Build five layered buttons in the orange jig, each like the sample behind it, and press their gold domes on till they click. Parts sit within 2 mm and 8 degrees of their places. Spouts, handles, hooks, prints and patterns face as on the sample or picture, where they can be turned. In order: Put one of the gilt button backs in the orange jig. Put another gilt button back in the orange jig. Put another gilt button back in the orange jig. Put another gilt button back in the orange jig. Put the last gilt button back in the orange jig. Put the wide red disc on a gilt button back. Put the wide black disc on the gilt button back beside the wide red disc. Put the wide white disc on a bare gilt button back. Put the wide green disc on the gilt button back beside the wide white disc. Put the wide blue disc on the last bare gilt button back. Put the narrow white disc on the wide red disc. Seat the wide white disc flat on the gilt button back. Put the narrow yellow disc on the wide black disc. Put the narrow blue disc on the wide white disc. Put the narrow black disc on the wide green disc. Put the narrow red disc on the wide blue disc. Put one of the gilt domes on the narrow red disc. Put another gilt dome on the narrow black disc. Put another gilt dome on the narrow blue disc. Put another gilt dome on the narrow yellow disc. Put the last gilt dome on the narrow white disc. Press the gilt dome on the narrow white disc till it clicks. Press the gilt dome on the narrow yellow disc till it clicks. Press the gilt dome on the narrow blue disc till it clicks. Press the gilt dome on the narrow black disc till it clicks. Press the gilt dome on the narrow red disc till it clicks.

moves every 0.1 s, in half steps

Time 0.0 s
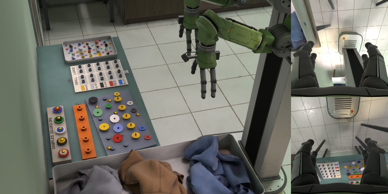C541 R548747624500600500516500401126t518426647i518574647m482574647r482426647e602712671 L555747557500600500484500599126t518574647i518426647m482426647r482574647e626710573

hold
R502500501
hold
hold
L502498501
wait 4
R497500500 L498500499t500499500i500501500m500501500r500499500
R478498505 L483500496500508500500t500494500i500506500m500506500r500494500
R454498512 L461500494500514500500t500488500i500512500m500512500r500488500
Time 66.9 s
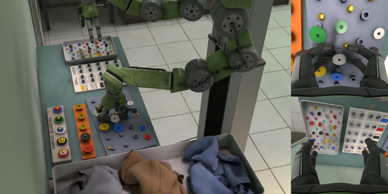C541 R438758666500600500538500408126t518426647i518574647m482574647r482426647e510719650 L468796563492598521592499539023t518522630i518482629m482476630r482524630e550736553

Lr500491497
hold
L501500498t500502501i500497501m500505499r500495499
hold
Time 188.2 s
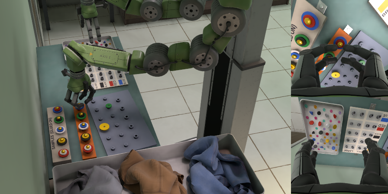C541 R438758666501600500538500408126t518426647i518574647m482574647r482426647e510718650 L435784572499600500565500576019t518518629i518483630m482483630r482516630e513724561

L532412505t500513502i500484502m500484502r500516502
L546416506t500507501
L556430507
L559446506
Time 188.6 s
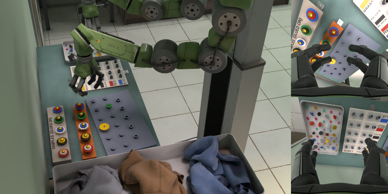C541 R439758666500600500538500408126t518426647i518574647m482574647r482426647e511718650 L443770573499600500565501576040t518528631i518472631m482472631r482527631e519720561

L550466504
L537478504
L522490502
hold
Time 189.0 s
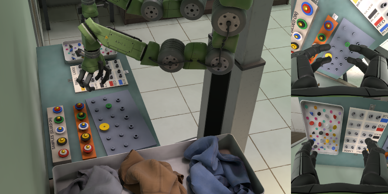C541 R438758666500600500538500408126t518426647i518574647m482574647r482426647e510718650 L451764574499600500565501576041t518528631i518472631m482472631r482528631e526719561

hold
hold
hold
hold
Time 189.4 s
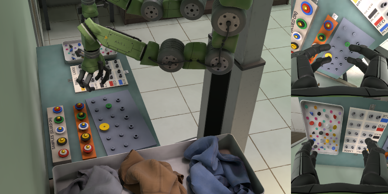C541 R438758666500600500538500408126t518426647i518574647m482574647r482426647e510718650 L451764574500600500565500576041t518528631i518472631m482472631r482528631e525719561

hold
hold
hold
hold
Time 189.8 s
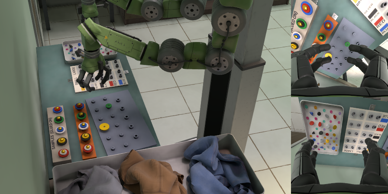C541 R438758666500600500538500408126t518426647i518574647m482574647r482426647e511718650 L451764574500600500565500576041t518528631i518472631m482472631r482528631e525719561

hold
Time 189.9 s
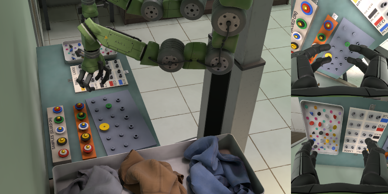C541 R438758666500600500538500408126t518426647i518574647m482574647r482426647e511718650 L451764574500600500565500576041t518528631i518472631m482472631r482528631e525719561

hold
hold
hold
hold
hold
hold
hold
hold
hold
hold
hold
hold
hold
hold
hold
hold
hold
hold
hold
hold
hold
hold
hold
L503498500
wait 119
done
